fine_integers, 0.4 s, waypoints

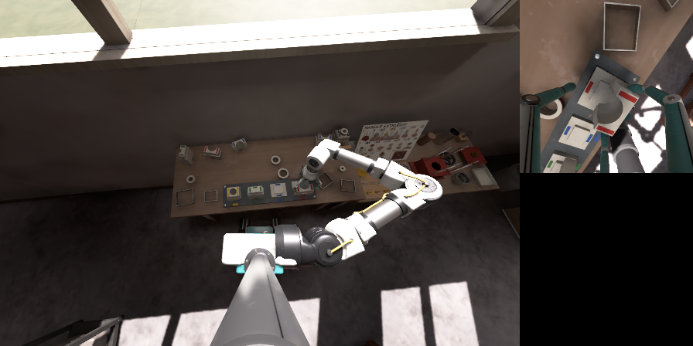R 344 -256 89, -13 -1 -99, -99 -11 13, 114, tips 0 -74 200, 53 25 201, -53 26 201. Base. Camera 44 -9 1060, 36 1 -93, 1 -100 -1
34353,-25639,8876,22688,-20358,-1403,11445,0,-7370,19988,5256,2525,20070,-5292,2577,20120,0,0,0

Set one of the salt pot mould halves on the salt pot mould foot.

34357,-25636,8970,22701,-20367,-1389,10857,0,-7391,19985,5404,2819,20025,-5494,2870,20075,-6,1,0
